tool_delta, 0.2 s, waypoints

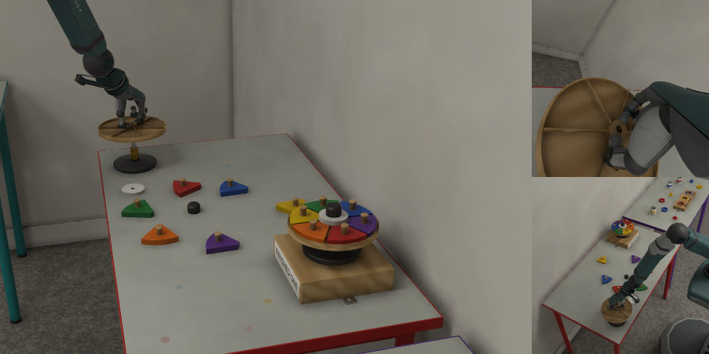R -357 646 1758, 0 100 -1, 57 1 82, 11, tips 17 28 107, 18 64 109, 6 45 63. Base. Camera 761, 0 41 91, 100 0 0

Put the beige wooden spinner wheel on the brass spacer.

R500501532499501503489t500505497i501490495m500500500 B500500500
